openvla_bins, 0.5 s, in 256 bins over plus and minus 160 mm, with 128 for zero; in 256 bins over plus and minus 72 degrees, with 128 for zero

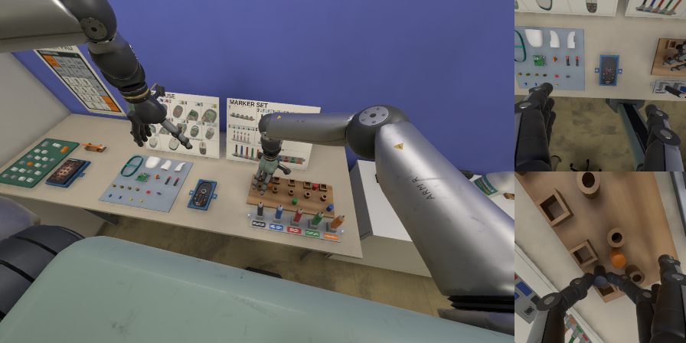R 53 25 788, 1 58 81, -58 67 -47, 15, tips 0 -17 145, 23 86 142, 0 15 146, -23 83 143. L -286 -95 533, 0 58 81, 98 17 -12, 126, tips 0 76 145, 23 -74 147, 0 -74 147, -23 -74 147. Base. Camera 706, 0 -58 -81

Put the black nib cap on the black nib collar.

118 131 61 127 148 156 0 128 128 128 128 127 129 128 128 128 128 128 128 128 128 128 128 128 128 255 128 128 128 128 128 128 128 128 128 128 128 128 128 128 128
